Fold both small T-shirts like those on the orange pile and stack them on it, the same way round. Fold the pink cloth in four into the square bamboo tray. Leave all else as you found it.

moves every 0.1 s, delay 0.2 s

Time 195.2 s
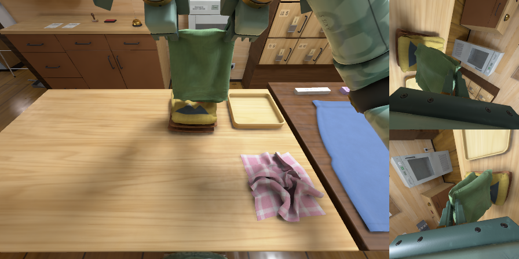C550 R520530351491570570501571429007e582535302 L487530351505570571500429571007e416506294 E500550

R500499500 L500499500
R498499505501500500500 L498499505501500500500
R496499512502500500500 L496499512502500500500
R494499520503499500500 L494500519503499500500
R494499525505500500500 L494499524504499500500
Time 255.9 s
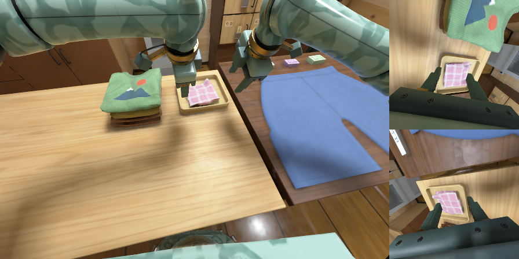C555 R533570348488593535520537409060e603539299 L489570341493593536480463591060e425517297 E495555

hold
hold
R503496495499500499504 L496495495498500500505
R507491490497500499514 L490488489497500499514
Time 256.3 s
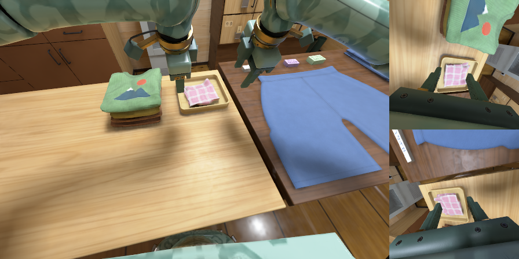C555 R535566347493594533519534408060e602535299 L487566340493594534480466592060e423514296 E495555

R511485484495500499500 L484481481495500499500
R514482480493500498509 L479478476494500499510
R515481478493500498500 L476477475493500499500
R515483478493500498508 L475479475492500498507
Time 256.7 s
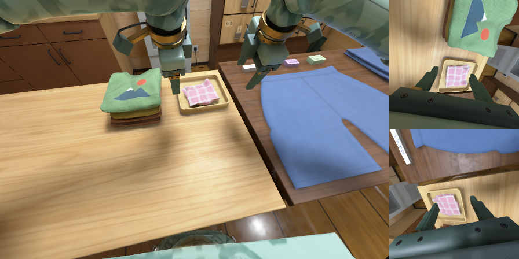C555 R537563344494595530520530407074e604532298 L483562336494595530480469593074e419511294 E495555

R514485478492500498500 L474482476492500498500
R513487479493500499503 L473486476493500499504
R512489480494500499500 L471488476494500500500
R512490481495500499504 L470490477495500500503
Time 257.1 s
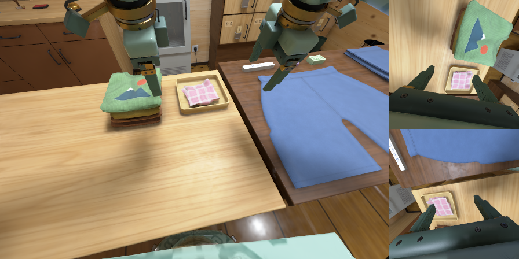C555 R544556335496598520521520404091e608525294 L473553326497598520479479596091e408505288 E495555

R511491482495500499500 L469491478495500499500
R511492482495500499503 L468491478495500499504
R511492482496500499500 L467492478495500500500
R511492482496500498504 L466493478496500500503
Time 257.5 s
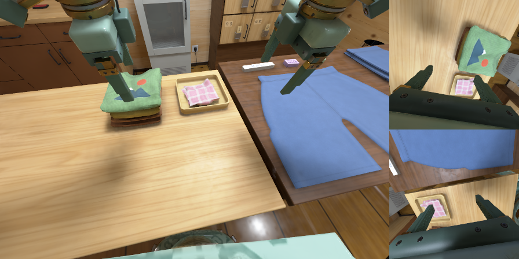C555 R549552327497599513521513403098e612520290 L461549317498599513479487597098e397503280 E495555

R510493482496500498500 L465493478496500500500
R509494483495500499503 L464494479495500499504
R509496483495500499500 L463496480495500499500
R508496484496500499500 L464497480495500500500
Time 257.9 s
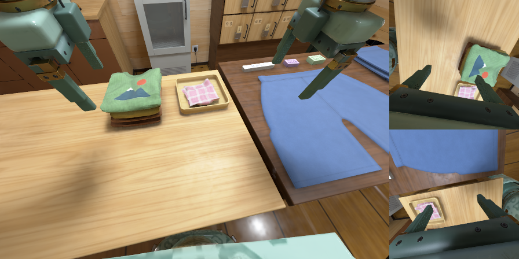C555 R553549320499600507521507402105e615517286 L448546308499600508479492598105e386504269 E495555

R506498487497500499500 L469498484
R504499491497500500500e504493492 L477499488497500500500
R503500495 L487500494
hold
